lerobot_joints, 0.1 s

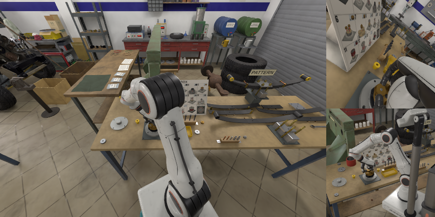R joints -9 23 106 -58 90 112, 537 -48 61, 1 0 -100, -41 -91 0, 13, tips 24 42 154, 25 89 155, 9 64 89, -15 61 79, -31 60 72. Torso joints 508. Base. Camera 16 122 720, 66 -31 -69, -42 -91 0
{"j1.pos": -9.1, "j2.pos": 22.7, "j3.pos": 106.2, "j4.pos": -58.1, "j5.pos": 90.1, "j6.pos": 111.6, "grip.pos": 10, "thumb_x.pos": 23.9, "thumb_y.pos": 41.9, "thumb_z.pos": 154.0, "index_x.pos": 25.4, "index_y.pos": 88.7, "index_z.pos": 155.3, "middle_x.pos": 9.3, "middle_y.pos": 64.3, "middle_z.pos": 88.8, "ring_x.pos": -14.7, "ring_y.pos": 61.3, "ring_z.pos": 79.1, "little_x.pos": -31.3, "little_y.pos": 59.8, "little_z.pos": 71.9, "t1.pos": 508.4, "forward.pos": 0.0, "left.pos": 0.0, "turn_left.pos": 0.0}

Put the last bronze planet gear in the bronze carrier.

{"j1.pos": -9.1, "j2.pos": 22.8, "j3.pos": 106.3, "j4.pos": -57.9, "j5.pos": 90.0, "j6.pos": 111.5, "grip.pos": 0, "thumb_x.pos": 25.9, "thumb_y.pos": 50.4, "thumb_z.pos": 151.5, "index_x.pos": 26.9, "index_y.pos": 80.7, "index_z.pos": 152.3, "middle_x.pos": 9.3, "middle_y.pos": 64.4, "middle_z.pos": 88.8, "ring_x.pos": -14.2, "ring_y.pos": 62.0, "ring_z.pos": 78.7, "little_x.pos": -30.5, "little_y.pos": 59.4, "little_z.pos": 72.3, "t1.pos": 508.3, "forward.pos": 0.0, "left.pos": 0.0, "turn_left.pos": 0.0}
